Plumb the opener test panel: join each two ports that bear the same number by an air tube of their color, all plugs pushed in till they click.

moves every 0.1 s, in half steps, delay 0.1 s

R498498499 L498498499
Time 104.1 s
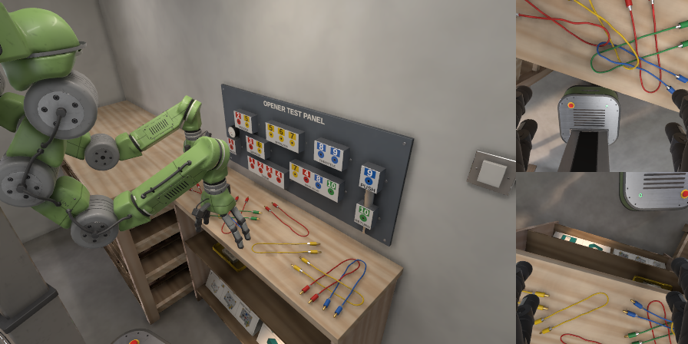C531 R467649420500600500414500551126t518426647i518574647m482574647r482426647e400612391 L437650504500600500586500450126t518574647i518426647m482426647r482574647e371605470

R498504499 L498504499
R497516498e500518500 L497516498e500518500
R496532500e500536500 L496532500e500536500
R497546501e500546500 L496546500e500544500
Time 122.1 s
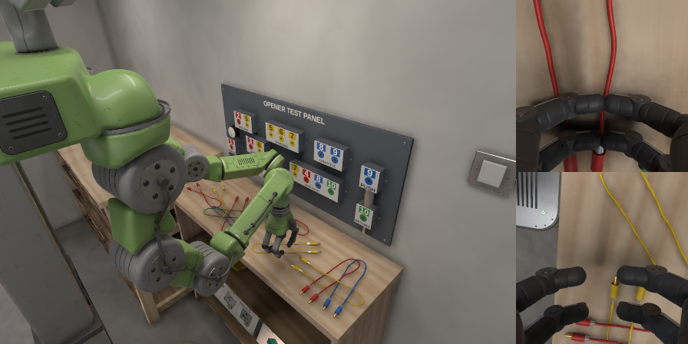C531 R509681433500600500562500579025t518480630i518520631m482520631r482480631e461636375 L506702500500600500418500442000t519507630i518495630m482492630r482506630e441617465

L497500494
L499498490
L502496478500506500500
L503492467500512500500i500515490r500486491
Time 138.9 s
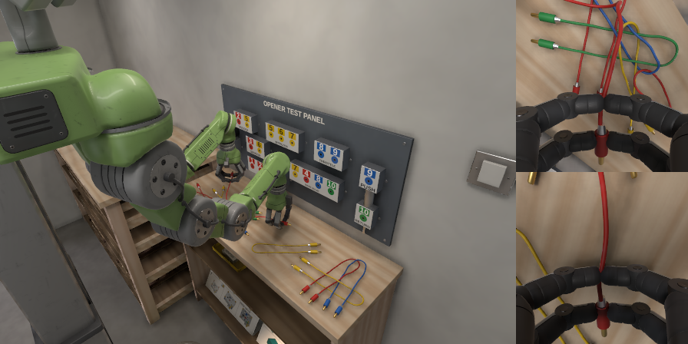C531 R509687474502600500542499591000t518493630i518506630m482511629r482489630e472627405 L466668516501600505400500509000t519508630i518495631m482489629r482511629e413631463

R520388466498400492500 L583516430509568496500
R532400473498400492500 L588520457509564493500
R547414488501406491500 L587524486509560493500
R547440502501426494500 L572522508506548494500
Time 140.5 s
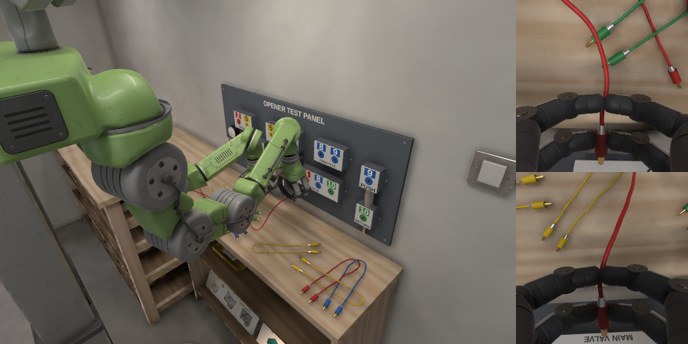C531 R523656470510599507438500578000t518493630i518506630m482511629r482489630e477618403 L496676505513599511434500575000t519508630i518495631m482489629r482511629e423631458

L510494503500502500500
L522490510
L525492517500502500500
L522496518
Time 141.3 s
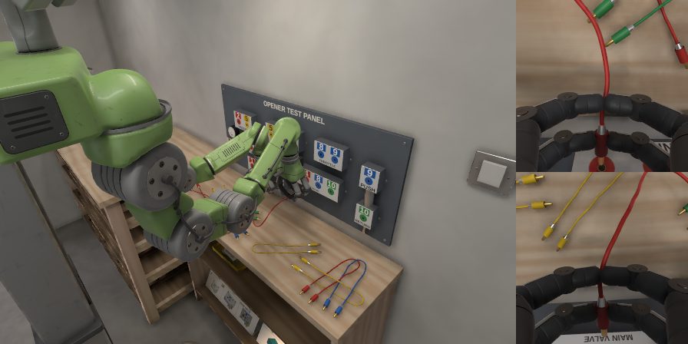C531 R523656470510599507438500578000t518493630i518506630m482511629r482489630e476618403 L503675510513599511435500576000t519508630i518495631m482489629r482511629e430625463

L506498506
L504496505
L504490505
L504484505
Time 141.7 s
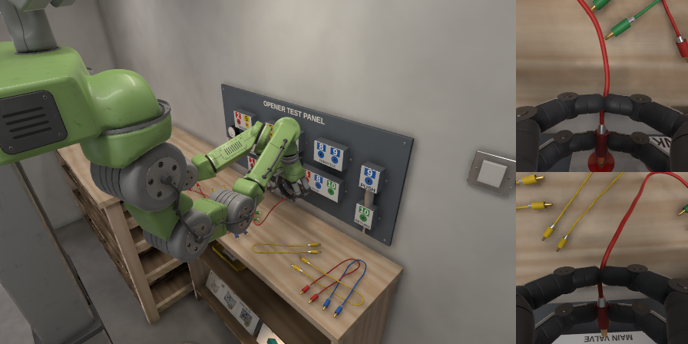C531 R522656470510599508438500578000t518493630i518506630m482511629r482489630e476618403 L504675511513599511435500576000t519508630i518495631m482489629r482511629e431624464

L506482506
L509480508
hold
L506488506
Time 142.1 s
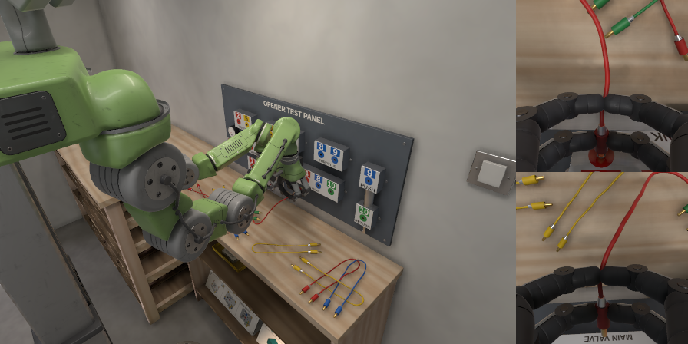C531 R522656470510599508438500578000t518493630i518506630m482511629r482489630e477618403 L505672512513599511435500576000t519507630i518495631m482489630r482512630e432623464

L504494505
L502498504
L503498502
hold
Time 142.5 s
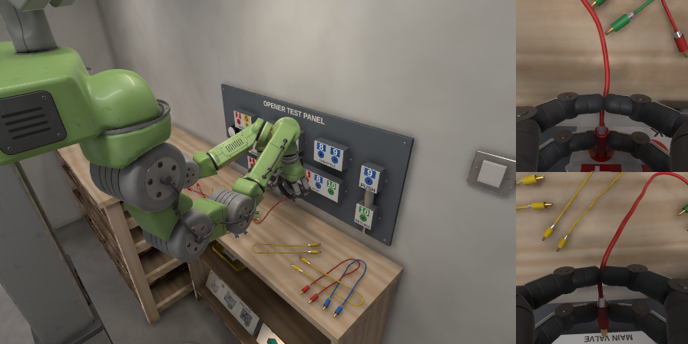C531 R522656469510599508438500578000t518493630i518506630m482511629r482489630e477618403 L505672512513599511435500576000t519507630i518495631m482489630r482512630e432622465

hold
L501502503505502496500t500488492i500519486m500518489r500482489
L501506503508502491500t500481485i500528475m500528479r500472479
Lt500477480i500533467m500532471r500468471
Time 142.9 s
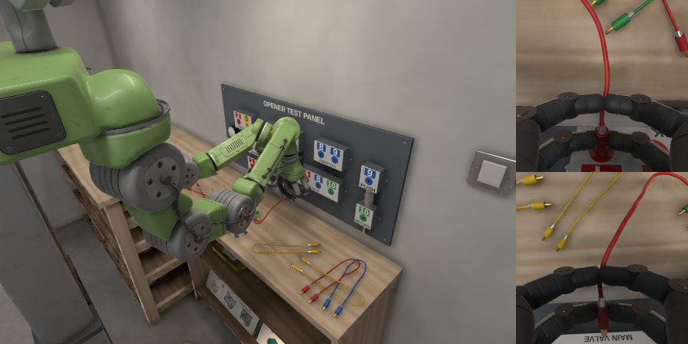C531 R522656470510599508438500578000t518493630i518506630m482511629r482489630e477618403 L505673512514598512435500576000t519507630i518495631m482489630r482512630e432623464

L502498504m500532471r500468471
L508494507t499478481m500533471r500467471
L512490512
L515488514
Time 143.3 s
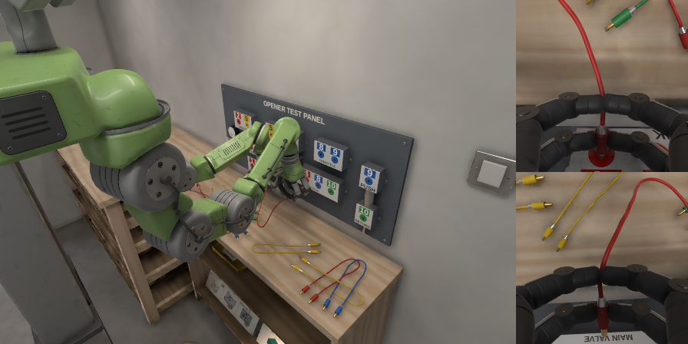C531 R522656470510599508438500578000t518493630i518506630m482511629r482489630e477618403 L505674512517598513436501577000t519506629i518496629m482490629r482511629e430625463

L519488518
L521486519
L520486521m500532472
L520486521
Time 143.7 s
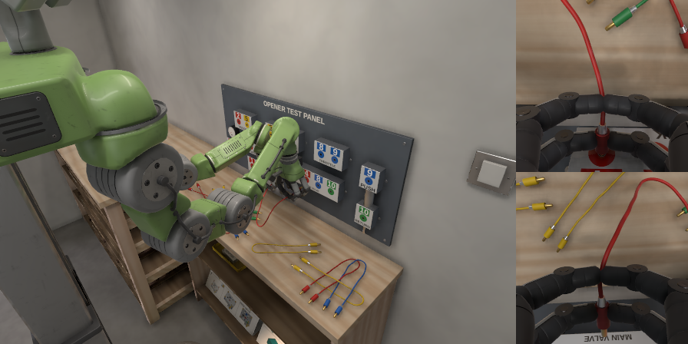C531 R522656469510599508438500578000t518493630i518506630m482511629r482489630e477618403 L506674512516598513435501576000t519506630i518496630m482490629r482511629e431623464

L517490515503500499500m500532471
hold
hold
L506494506t500480483i500530472m500530475r500470475
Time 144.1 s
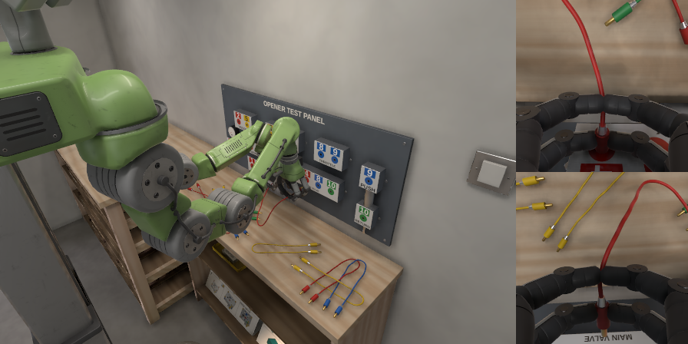C531 R522656469510599508438500578000t518493630i518506630m482511629r482489630e477618403 L507673513517598514435500576000t519506630i518496630m482490629r482511629e432623465

L497498501t500492492i500515487m500517488r500482488
L497498498t500506499i500495498m500500498r500499498
L497496498t500512501i500486500m500492501r500507501
L494486494t500512502i500485501m500491502r500508502
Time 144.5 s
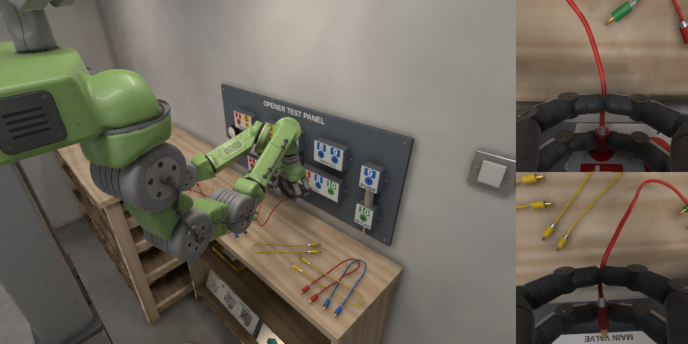C531 R523656470510599507438500579000t518493630i518506630m482511629r482489630e477618403 L506673513517597515436500576000t519508629i518494630m482489629r482512629e431624464

L485472486i500486502m500492502r500507502
L461456468499500502500t500502500i500495501m500497501r500503501
R497498498 L438448447498500503500i500500501
R489498503 L419470429492500509500i500502500m500501500r500499500
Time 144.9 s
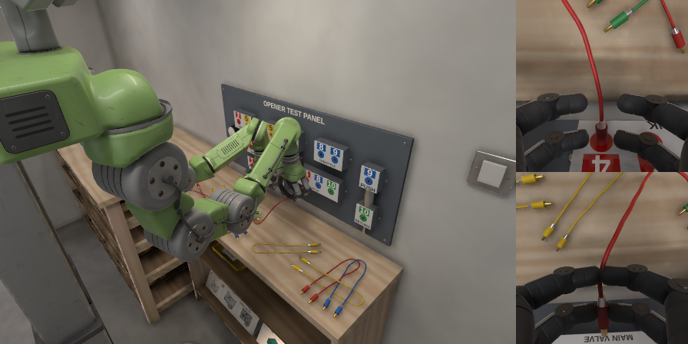C531 R523656470510599507438500578000t518493630i518506630m482511629r482489630e477618403 L503668510517597514436500577024t519520631i518480630m482481631r482519631e428626462

R484500511 L407498417485498517500i500502500
R487504530 L409516418483498520500
R493508543 L422522428482498522500
R504508537e505494519 L443520448485498517500e470492480
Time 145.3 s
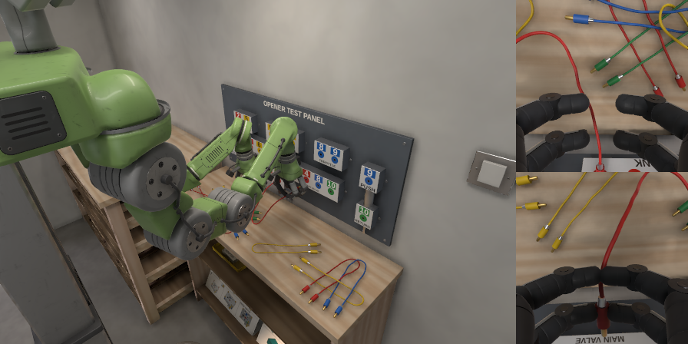C531 R520657473510599507438500578000t518493630i518506630m482511629r482489630e476617405 L484665494508599507435500576021t519518630i518482631m482482631r482518631e417632453

R510504522e506500510 L465514468491498511500e478488487
R509500508 L482506483
hold
hold
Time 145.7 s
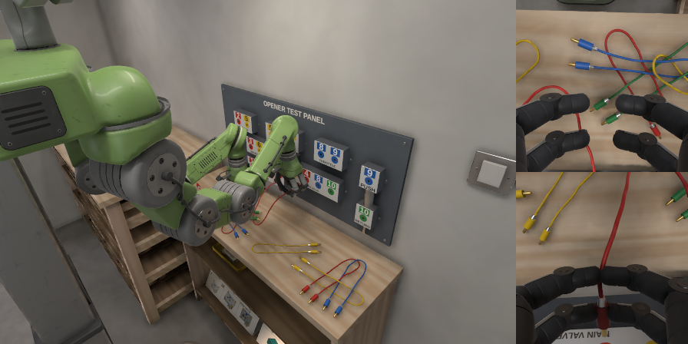C531 R522658479510599507438500578000t518493630i518506630m482511629r482489630e478616410 L475669486500600500434500575020t519518630i518482631m482482631r482518631e411631450

hold
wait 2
R498498499
hold
hold
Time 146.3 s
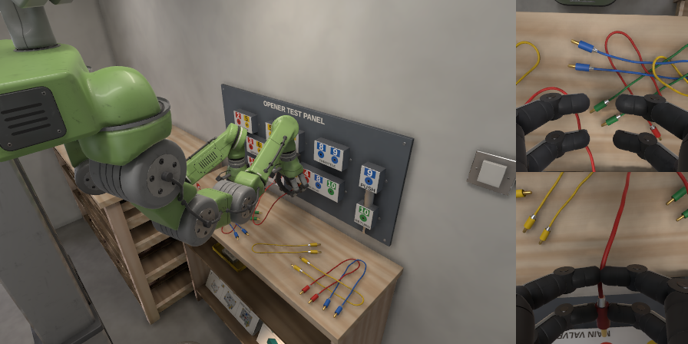C531 R522658479510599507438500578000t518493630i518506630m482511629r482489630e478616410 L475669486500600500434500575020t519518630i518482631m482482631r482518631e411631450

R508494507500498500500
R520494514
R523494516500498500500
R517496515
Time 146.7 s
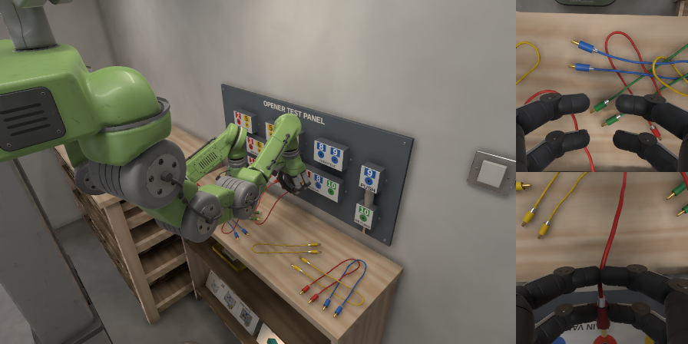C531 R525658481510599507437500578000t518493630i518506630m482511629r482489630e479614412 L475669486500600500434500575020t519518630i518482631m482482631r482518631e411631450

R512496512
R509498508
R507498504
R503498502
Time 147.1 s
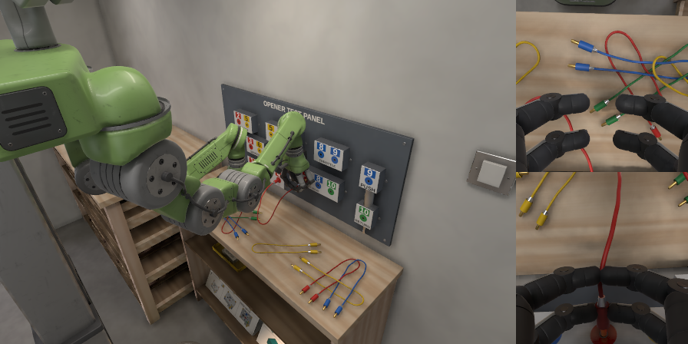C531 R528657484509599507437500578000t518493630i518506630m482511629r482489630e482611414 L475669486500600500434500575020t519518630i518482631m482482631r482518631e411631450

R505494503
R507488504
R507486504
R509484505
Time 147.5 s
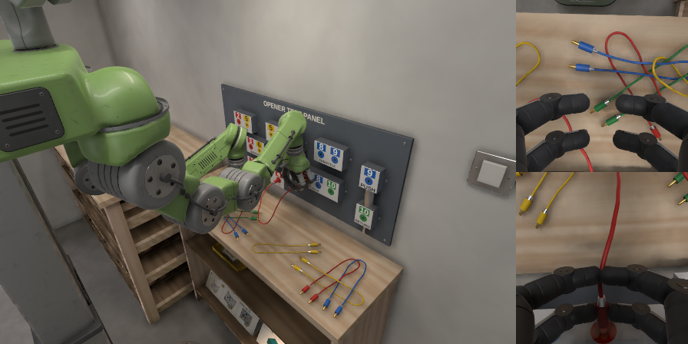C531 R528657484509599507437500578000t518493630i518506630m482511629r482489630e483610415 L475669486500600500434500575020t519518630i518482631m482482631r482518631e412631450

R505488503
hold
R503494502
R503498502
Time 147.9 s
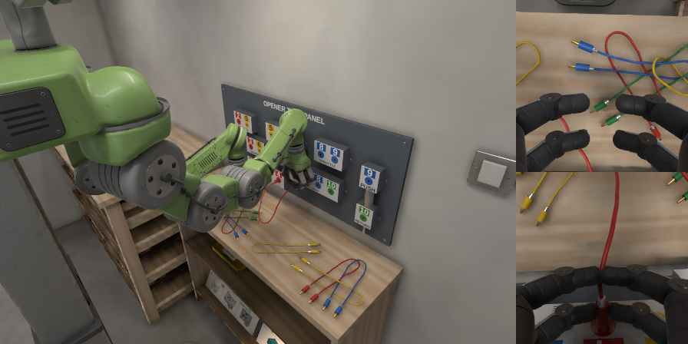C531 R529656485509599507437500578000t518493630i518506630m482511630r482489630e483609416 L475669486500600500434500575020t519518630i518482631m482482631r482518631e412631450

hold
hold
hold
R504500498502496497500t500516488i500477482m500478484r500523484
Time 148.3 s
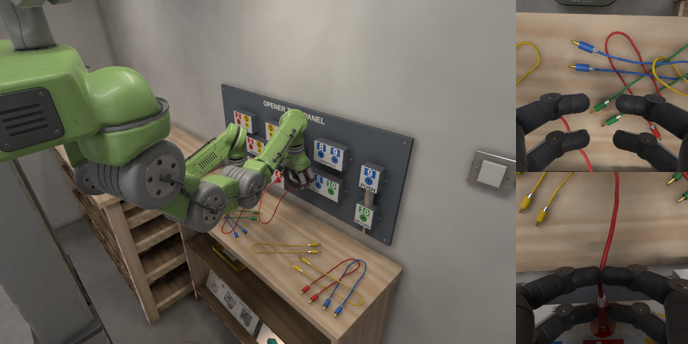C531 R529656485509599507437500578000t518493630i518506630m482511630r482489630e483609416 L475669486500600500434500575020t519518630i518482631m482482631r482518631e412631450

R502502497505494496500t500523480i500469470m500469473r500532472
R502500497504496498500i500469470m500468471r500533471
R503496499501498498500t500522481
R507494504m500467471
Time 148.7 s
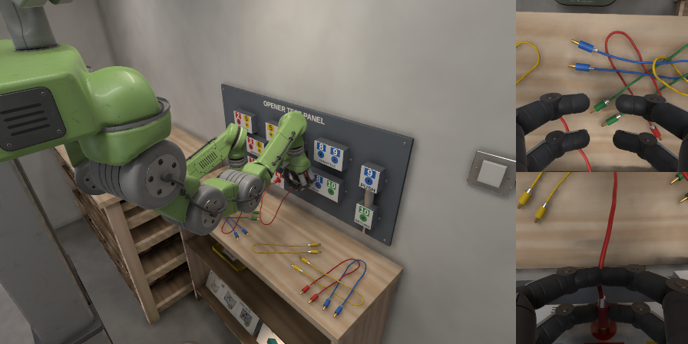C531 R529657484511599509435500576000t518495629i518505629m482511629r482489629e482611414 L475669486500600500434500575020t519518630i518482631m482482631r482518631e412631450

R511492509
R514488511
R518488513
R520488514r500533471
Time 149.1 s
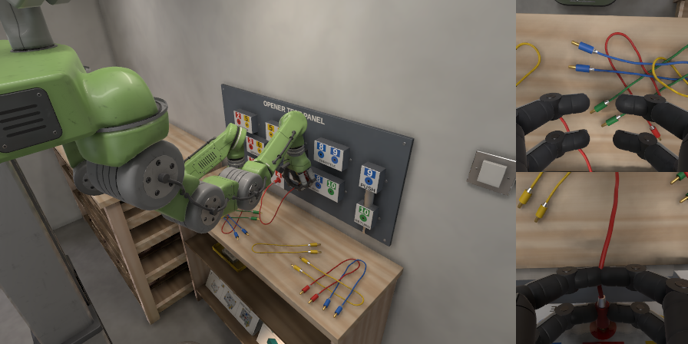C531 R529657485510599509435500576000t518495629i518505629m482511629r482489629e483610415 L475668485500600500434500575020t519518630i518482631m482482631r482518631e412631450

R518488513i500468470
hold
hold
hold
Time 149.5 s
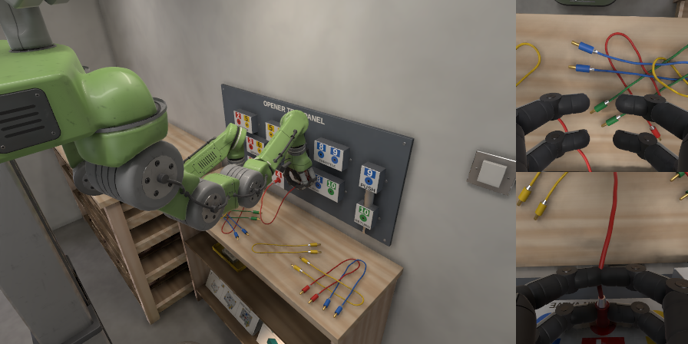C531 R530657486510599509435500576000t518495629i518505629m482511629r482489629e484608416 L475668485500600500434500575020t519518630i518482631m482482631r482518631e412631450

R507494504m500468471 Lt500502500i500498500m500498500r500502500
R498496499t500514488i500476481m500475481r500526481
R497498498t500499497i500496495m500492494r500509494
R497496498t500488501i500511501m500506500r500495500
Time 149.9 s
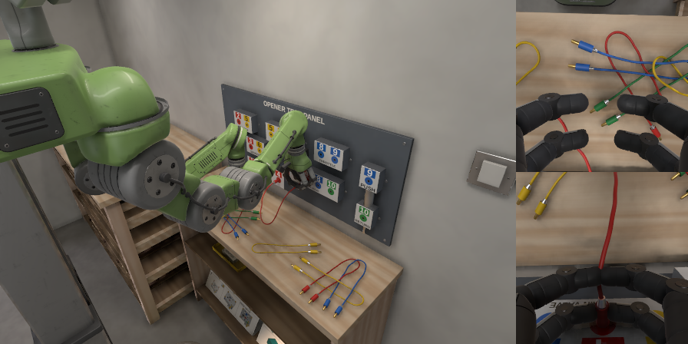C531 R530657486511599509435500576000t519495629i518505629m482511629r482489630e483610416 L475669486500600500434500575023t519520630i518480631m482480631r482520631e412631450

R494484494t500487501i500515502m500508501r500493501
R487470487t500487502i500516503m500508502r500492501
R464454470t500494501i500509501
R443448448t500499501i500502501m500501501r500498501 L498498496
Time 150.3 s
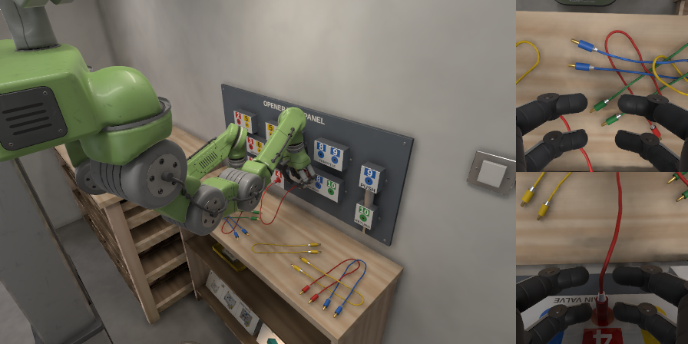C531 R528652484511599510435500576022t519481630i518518630m482518630r482482630e482610415 L475669486500600500434500575024t519520630i518480631m482480631r482520631e412631450

R427466422t500502500r500501500 L501500487500504500500
R422492400499502502500i500498500m500499500 L507504472500510500500
R428512390496514502500r500501500 L520512451500522500500
R443522388495526504500 L531518435500534500500
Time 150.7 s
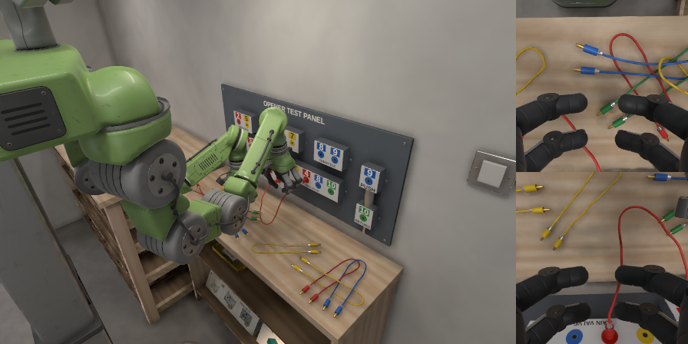C531 R513647466512599510436500577021t519482630i518519631m482518631r482482631e473618402 L476670482500600500438500579024t519520630i518480631m482480631r482520631e411631449

R478536387493536508500 L543522423500542500500
R513548392494542510500 L549522420498544499500
R547556405494546510500 L553524418498546499500
R572556422494548510500 L550526423501546498500
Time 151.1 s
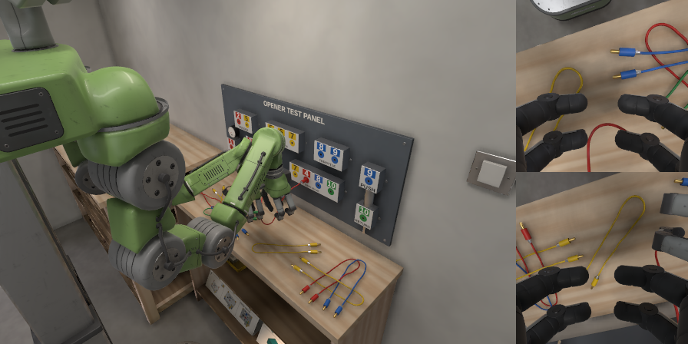C531 R510655443509599505459499591021t519482630i518518631m482518631r482482631e465625384 L486675466499600500466500594024t519520630i518480631m482480631r482520631e415632445

R593554448495548509500 L537544441501544498500e516498481
R601554474496546507500 L522558462498540499500
R581568492499544506500 L508552482498528499500
R551580504500538504500 L500534496499514497500
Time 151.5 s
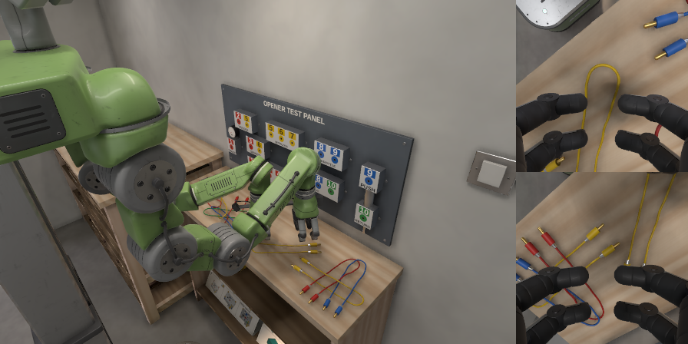C531 R530668433502600500493500600021t519482630i518518631m482518631r482482631e473630384 L494685454499600500496500600024t519520630i518480631m482480631r482520631e419632441

R522568506499524502500 L496516500
R502542504500510500500 L495504501
R496520500501504498500
hold
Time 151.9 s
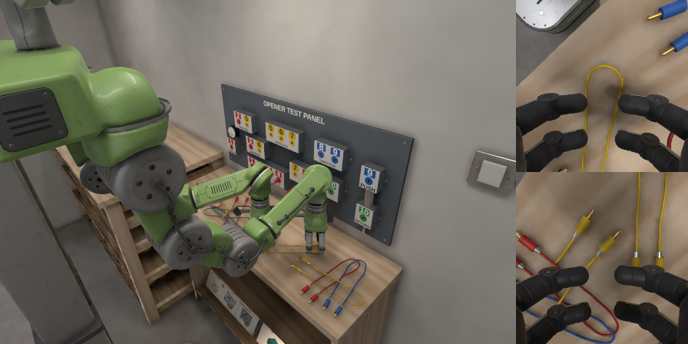C531 R535681434499600499509501600021t519482630i518518631m482518631r482482631e478633385 L494688454500600500500500600024t519520630i518480631m482480631r482520631e418633440

hold
hold
hold
hold
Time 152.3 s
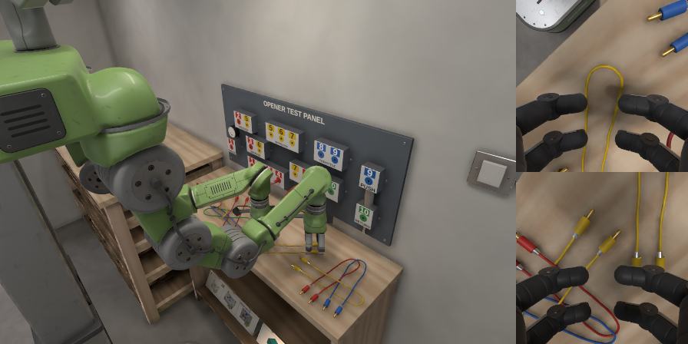C531 R535681434500600500509500600021t519482630i518518631m482518631r482482631e478633385 L494688454500600500500500600024t519520630i518480631m482480631r482520631e418633440

R497498501
L496496500
R497498501
hold
hold
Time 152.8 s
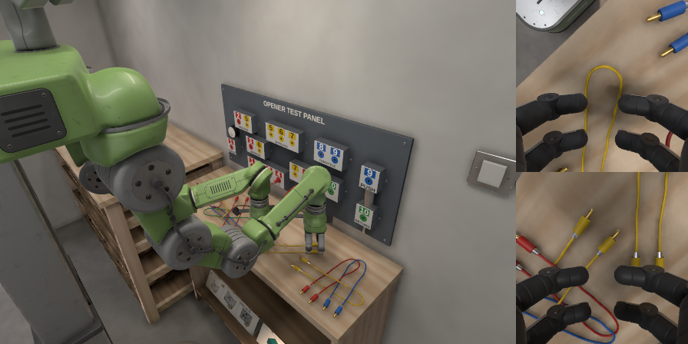C531 R535681434500600500509500600021t519482630i518518631m482518631r482482631e478633385 L494688454500600500500500600024t519520630i518480631m482480631r482520631e418633440

B500499500
B501492500
B502478500
B503465500
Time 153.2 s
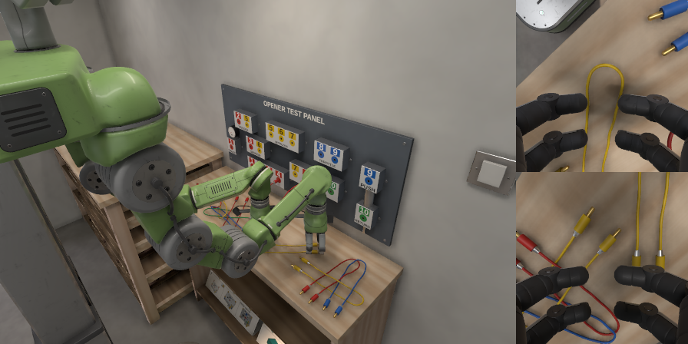C531 R536681434501600499509501600021t519482630i518518631m482518631r482482631e479633384 L495688453500600500500500600024t519520630i518480631m482480631r482520631e419633440

B503458500
B504458499
R500498496 B503466499
B502480500
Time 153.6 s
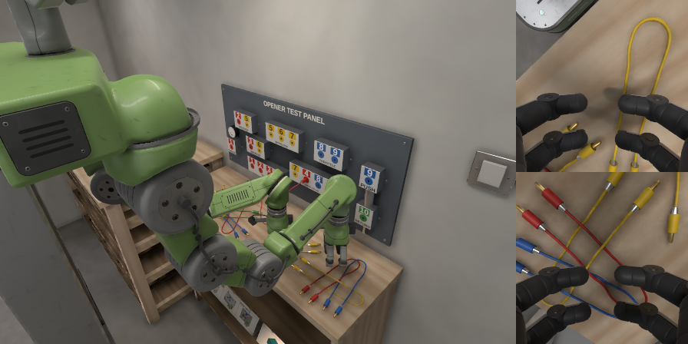C531 R550681420500600500509500600021t519482630i518518631m482518631r482482631e491633373 L509688440499600501500499600024t519520630i518480631m482480631r482520631e431633428

hold
hold
hold
hold
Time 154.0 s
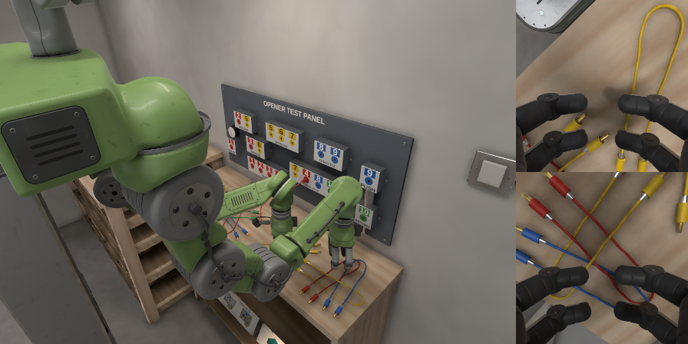C531 R551681419500600499509501600021t519482630i518518631m482518631r482482631e494633370 L509688439500600500500500600024t519520630i518480631m482480631r482520631e434634425

hold
hold
hold
hold
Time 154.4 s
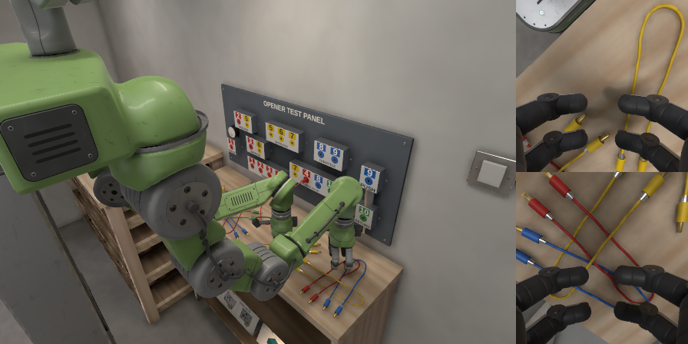C531 R552681418500600500509500600021t519482630i518518631m482518631r482482631e494633370 L510688438500600500500500600024t519520630i518480631m482480631r482520631e434633425

hold
hold
R497498501t500498500i500502500m500502500r500498500 L507496509
R497500501 L522492518
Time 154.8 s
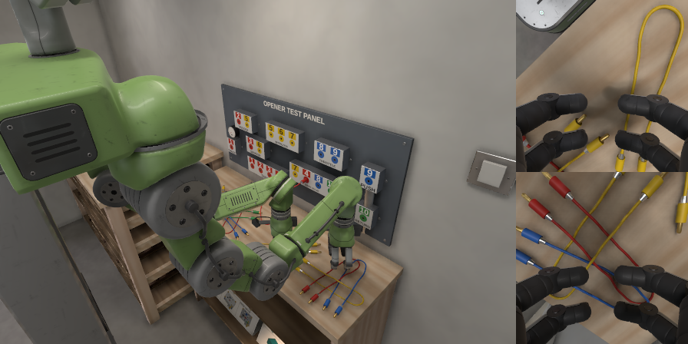C531 R551681419500600500509500600021t519482630i518518631m482518631r482482631e494633369 L510688439500600500500500600024t519520630i518480631m482480631r482520631e434633425

R499500502r500498500 L541486536
R498500503 L557484552
L565490564
L562498560
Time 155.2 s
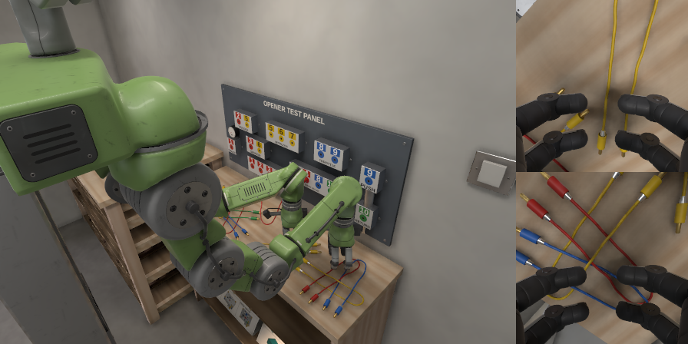C531 R551681419500600500509500600024t519480630i518520631m482520631r482480631e494633370 L520686448499600500500500600024t519520630i518480631m482480631r482520631e444629429

L541508541499500497500
L518514520
R497496498 L503510506
L499502502
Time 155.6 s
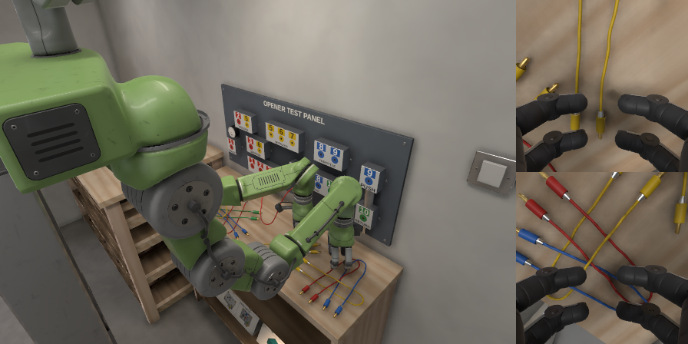C531 R551681420500600500509500600024t519480630i518520631m482520631r482480631e494633370 L529688456500600499500501600024t519520630i518480631m482480631r482520631e454622434

hold
hold
hold
hold
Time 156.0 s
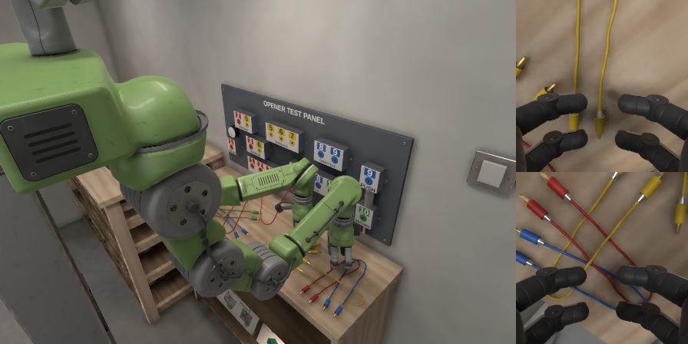C531 R551681419500600500509500600024t519480630i518520631m482520631r482480631e494633370 L529688456500600500500500600024t519520630i518480631m482480631r482520631e454622434

L501504498t500498500i500502499m500502499r500497499
L505510499t500495498i500507497m500507497r500493497
L511520502500498500500t500498500i500503499m500503499r500497499
L515530502i500500501m500500501r500501501
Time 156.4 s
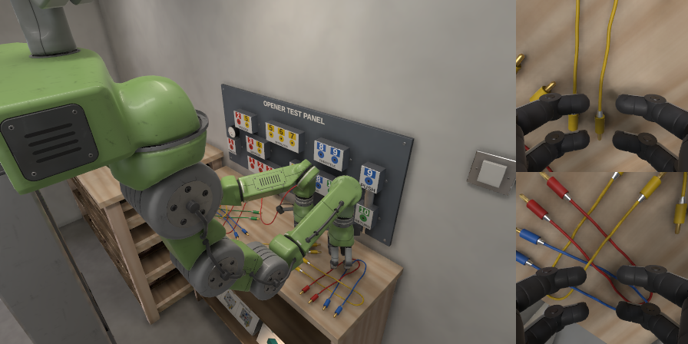C531 R551681419500600500509500600024t519480630i518520631m482520631r482480631e494633370 L530690456500600500500500600018t519517629i518483629m482483629r482516629e455621434

L512536503
L508536502r500502501
L502528501
L500516500
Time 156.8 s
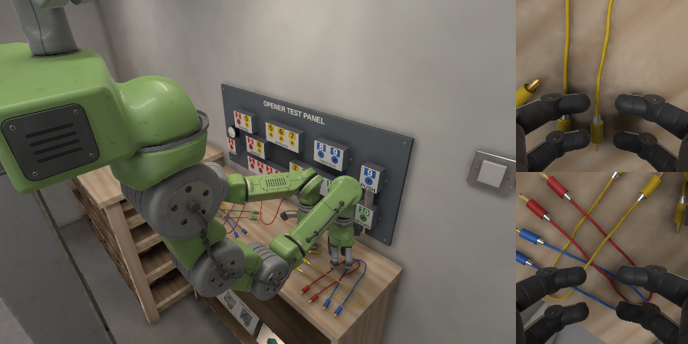C531 R551681419500600500509500600024t519480630i518520631m482520631r482480631e494633370 L533698456500600499499501600020t519518630i518482631m482482631r482518631e460618436

L497508505
L497504512
L495506516
L495506516
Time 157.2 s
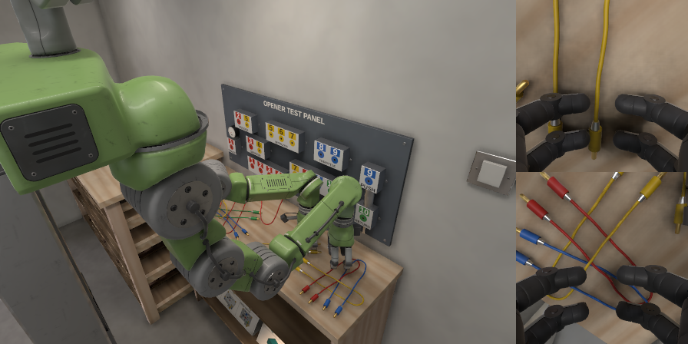C531 R551681419500600500509500600024t519480630i518520631m482520631r482480631e494633370 L533700458500600500499500600020t519518630i518482631m482482631r482518631e461616437

L498506515
L496504514
L497500510
hold
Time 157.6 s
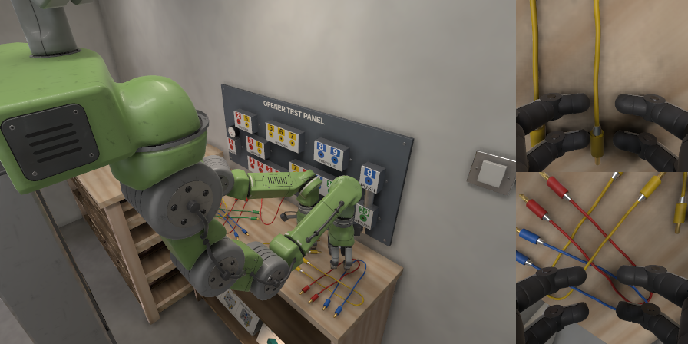C531 R551681419500600500509500600024t519480630i518520631m482520631r482480631e494633370 L533702461500600499499501600020t519518630i518482631m482482631r482518630e463614439

hold
hold
Li500499500
L497498498500498500500t500495500i500505500m500505500r500495500
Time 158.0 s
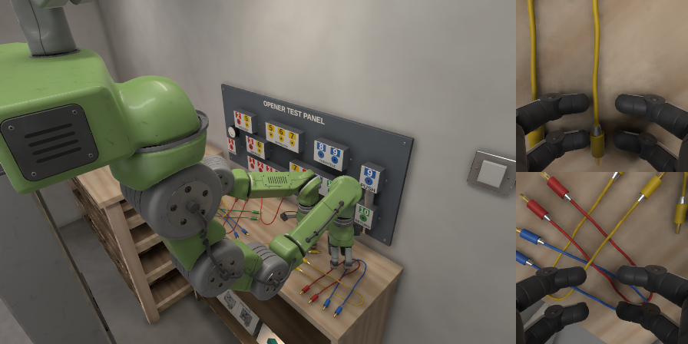C531 R551681419500600500509500600024t519480630i518520631m482520631r482480631e494633370 L533702461500600500499500600020t519518630i518482631m482482631r482518630e463614439

L497498498500496500500
L498498499500496500500m500505500r500495500
Lt500497500i500505500m500505500r500495500
Lt500497500i500505500m500505500r500495500
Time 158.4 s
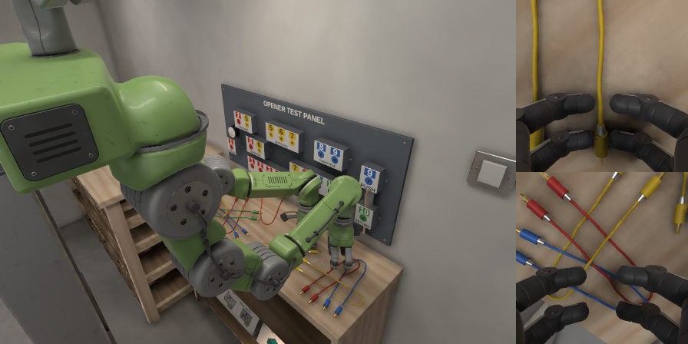C531 R551681419500600500509500600024t519480630i518520631m482520631r482480631e494633370 L533702461500600500497500600011t519513630i518486631m482486631r482514631e463613439

Li500505500m500500499r500501500
Lt500497500i500505500m500499499
Lt500497500i500505500r500501499
Lt500496500i500505500
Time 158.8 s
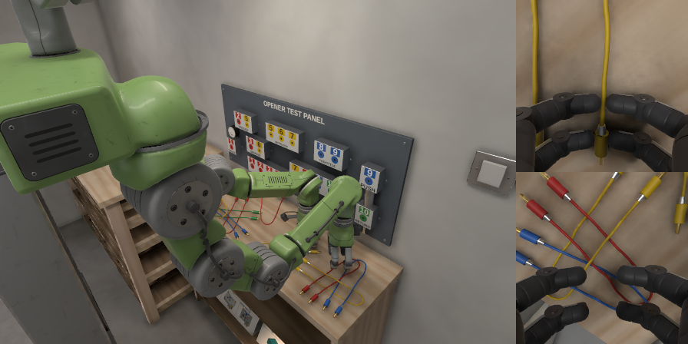C531 R551681419500600500509500600024t519480630i518520631m482520631r482480631e494633370 L533702461500600500497500600002t519510630i518492631m482486630r482514631e464613439

Lt500496500i500505500
Lt500496500i500506499
Lt500499498i500504497m500503499r500497499
Lt500495496i500510494m500509496r500491496
